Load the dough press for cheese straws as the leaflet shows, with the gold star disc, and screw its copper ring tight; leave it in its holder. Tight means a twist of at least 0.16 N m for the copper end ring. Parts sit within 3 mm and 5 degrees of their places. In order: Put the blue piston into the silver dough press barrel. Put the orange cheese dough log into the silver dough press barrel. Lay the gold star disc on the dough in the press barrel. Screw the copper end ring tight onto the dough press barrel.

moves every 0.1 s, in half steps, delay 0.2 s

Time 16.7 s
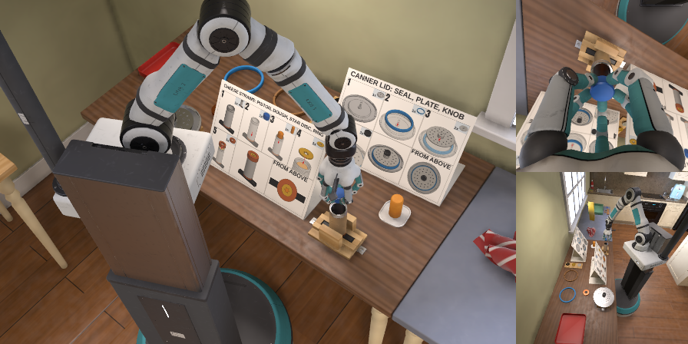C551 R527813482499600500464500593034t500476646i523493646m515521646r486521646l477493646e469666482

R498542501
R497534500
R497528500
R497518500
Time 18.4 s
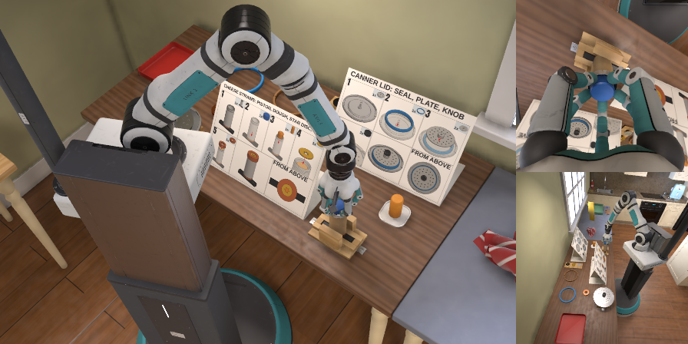C551 R527826482500600500464500593038t500474646i525492646m516523647r484523646l475492646e478674482

Rr498502500
hold
hold
hold
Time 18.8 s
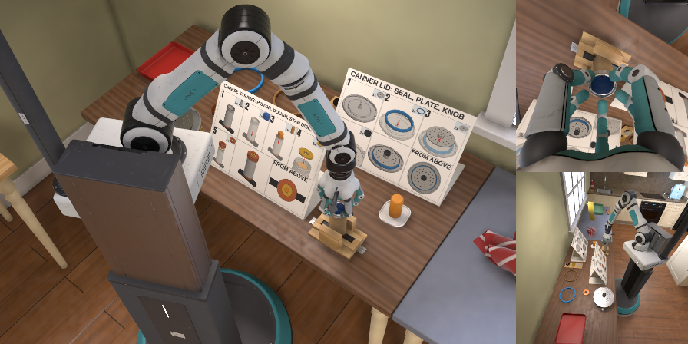C551 R527826482500600500464500593048t500468646i530490646m519526647r482526646l470491646e478674482

R507476505499500498500t500497500i502499500m501502500r499502500l497499500
R518452509496502495500t500494500i506498500m503504500r497505500l494498500
R537448519491506489500t500491500i509497500m505507500r495507500l491497500
R549460527485508482500t500490500i510497500m506509500r493508500l490497500
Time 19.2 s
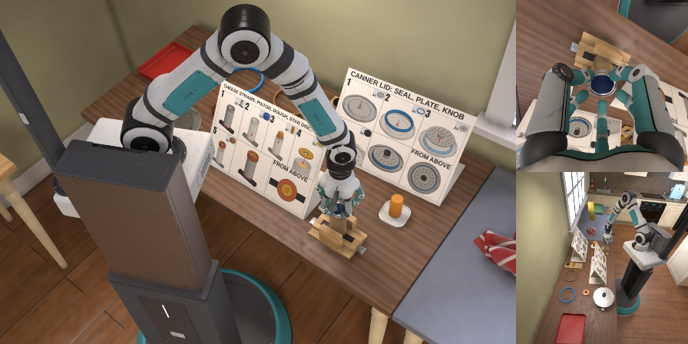C551 R528824482500600500465500593049t500468646i531490646m519527647r481526646l469490646e477673482

R557474531482508479500t500489500i511497500m507509500r493509500l489496500
R555488532482510479500t500489500i511496500m507510500r493510500l489496500
R558500535485512479500t500491500i509497500m506508500r494508500l491497500
R561510538486514478500
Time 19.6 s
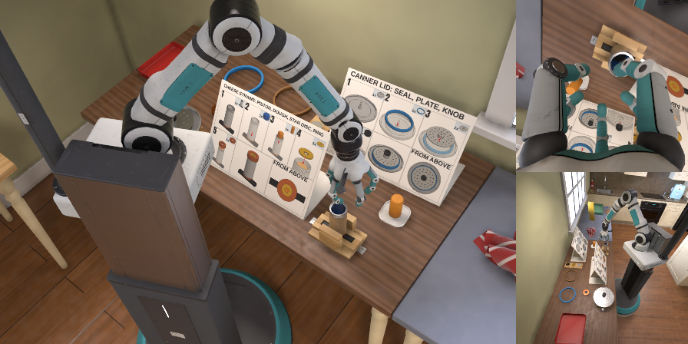C551 R538815486511599490470513594071t500456646i541487646m525535647r474535647l459487646e473670488

R562520540483518480500
R559530542482522481500
R552534540480522483500
R544538536479520481500
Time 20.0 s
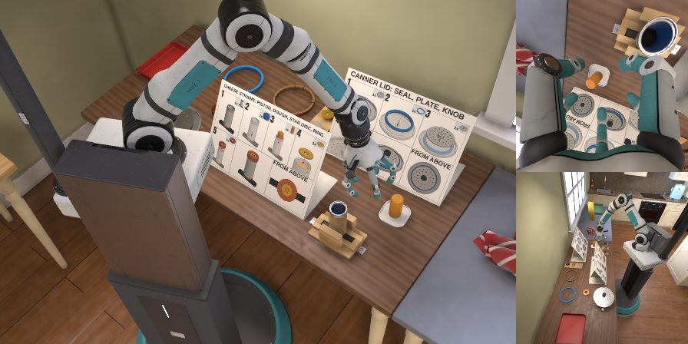C551 R552817494523594476483528594089t500447646i550484646m531543647r469542647l450484646e478676496

R537540534479518481500
R533544533480518480500
R527544527485516482500
R521540522491512486500
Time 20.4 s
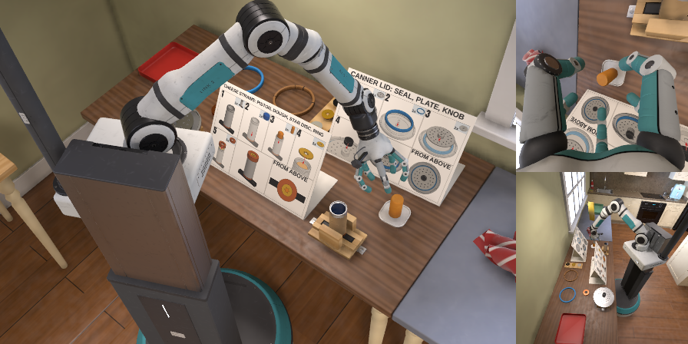C551 R563826502530586458502543590090t500447646i550484646m531543647r469543647l450484646e486691507

R511522509496506493500
hold
hold
hold
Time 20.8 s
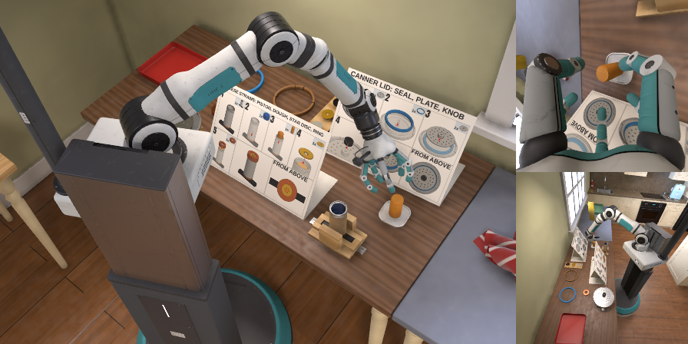C551 R568834506533579449514550586090t500447646i550484646m531543647r469543647l450484646e489703514

hold
hold
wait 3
R504520489t500503500i497501500m498497500r502497500l503501500
R508542478t500507500i493502500m496494500r504495500l506502500
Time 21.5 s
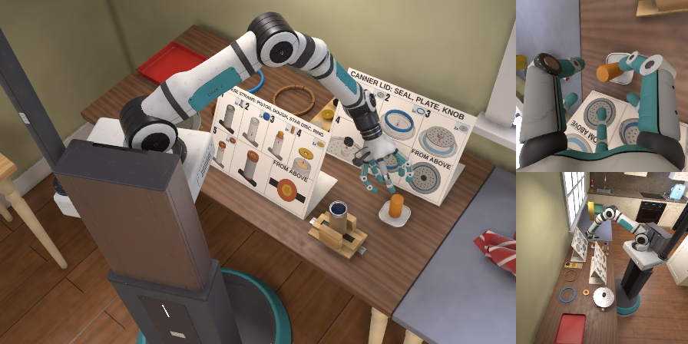C551 R568834506533579449514550586090t500447646i550484646m531543647r469543647l450484646e489703514

R511556473t500510500i490503500m494492500r506492500l509503500
R512554474t500511500i489504500m493491500r507491500l511504500
R510546478t500511500i489504500m493491500r507490500l511504500
R507534484t500511500i489504500m493490500r507490500l511504500
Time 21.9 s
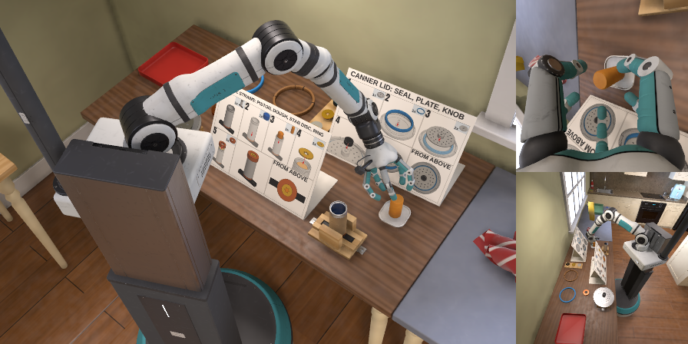C551 R570841502533579449514550586078t500453647i544485647m528538647r472538647l455485646e492710513

R502518490t500511500i489504500m493490500r507490500l511503500
Rt500511500i489504500m493490500r507491500l511503500
R499496498t500506500i495501500m497495500r503496500l506502500
Rt500502498i496501497m497495497r503496497l505502497
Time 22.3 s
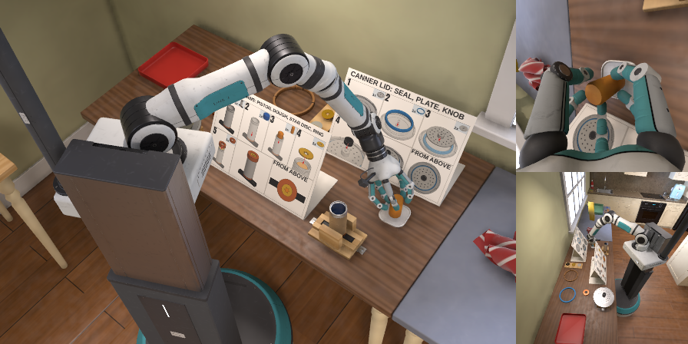C551 R572850499533579449514550586050t500467647i531490647m520527647r480527647l468490647e495717511

Rt500506496i492502495m493490493r505493495l510503494
Rt500509495i489504494m490487492r507490494l513504493
Rm492491495r506492496l510503496
hold
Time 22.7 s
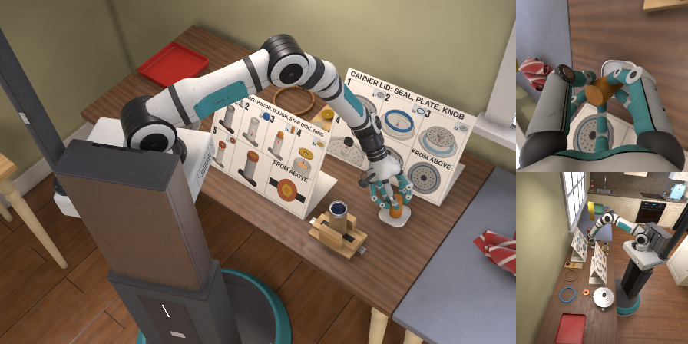C551 R572850499533579449514549586038t500472646i524492644m517523646r485521645l473492645e495717511

Rt500506498r506493496
Rt500505498
Ri491502496
hold
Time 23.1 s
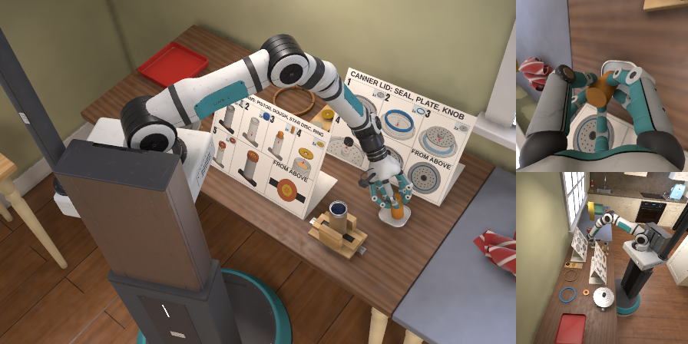C551 R572850499533579449514549586036t500474645i523493644m516521645r485520645l475492645e495717511

R499490498l508502497
R499480498
R497466500
R496456498i491503496m494494497r507493496
R497448500
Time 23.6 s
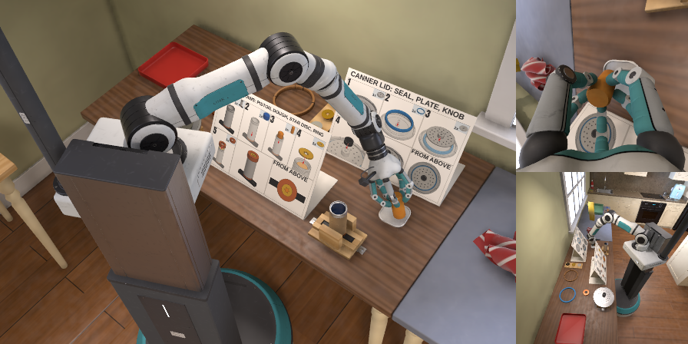C551 R572847499534579449514549586034t500475645i523492644m515520644r485520644l476492644e495715511

R499450498i491504495
R499468498r507493495
hold
R496498498
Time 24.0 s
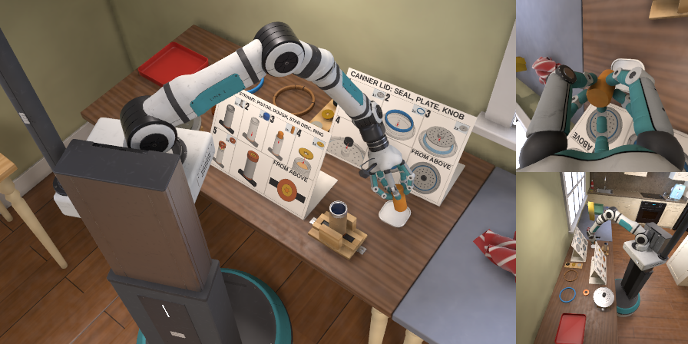C551 R572837499534579449514549586034t500475645i523492644m515520645r485520645l476492644e492707510

hold
R496494498
R486474493503496500500
R473454486506490500500m495494497
R462440480510484499500r508493495
